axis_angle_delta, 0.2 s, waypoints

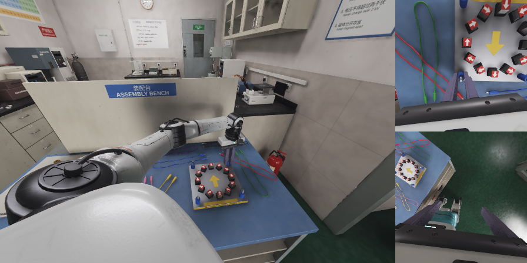R 335 -164 525, 0 0 -100, 0 -100 0, 128. L 578 407 39, 0 0 -100, -95 31 1, 18. Base. Head 54 32. Camera 123 72 574, 50 68 -53, 81 -59 0

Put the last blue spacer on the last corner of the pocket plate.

right position: 0.0 0.0 0.0
left position: 0.0 0.1 0.0; rotation: 0.12 0.97 0.21 0.1; gripper: 2.9
